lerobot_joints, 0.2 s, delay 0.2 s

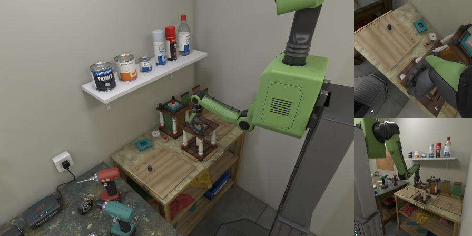R joints 17 1 90 -103 0, 460 -170 237, -55 -2 -84, 84 -2 -55, 22, tips 14 27 124, 23 62 125, 5 67 125, -10 43 55. Torso joints 936. Base. Camera -13 730 1067, 47 -66 -58, -84 -55 -5
{"j1.pos": 17.3, "j2.pos": 1.5, "j3.pos": 89.7, "j4.pos": -103.2, "j5.pos": -0.3, "grip.pos": 23, "thumb_x.pos": 13.5, "thumb_y.pos": 27.4, "thumb_z.pos": 123.8, "index_x.pos": 23.5, "index_y.pos": 62.3, "index_z.pos": 124.6, "middle_x.pos": 5.5, "middle_y.pos": 66.6, "middle_z.pos": 124.8, "ring_x.pos": -9.8, "ring_y.pos": 43.4, "ring_z.pos": 55.5, "t1.pos": 936.0, "forward.pos": 0.0, "left.pos": 0.0, "turn_left.pos": 0.0}

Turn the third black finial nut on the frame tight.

{"j1.pos": 13.6, "j2.pos": 4.1, "j3.pos": 94.9, "j4.pos": -106.6, "j5.pos": 53.1, "grip.pos": 8, "thumb_x.pos": 16.8, "thumb_y.pos": 46.4, "thumb_z.pos": 117.9, "index_x.pos": 22.9, "index_y.pos": 55.8, "index_z.pos": 122.7, "middle_x.pos": 5.5, "middle_y.pos": 56.0, "middle_z.pos": 121.1, "ring_x.pos": -9.8, "ring_y.pos": 43.6, "ring_z.pos": 55.4, "t1.pos": 936.0, "forward.pos": 0.0, "left.pos": 0.0, "turn_left.pos": 0.0}
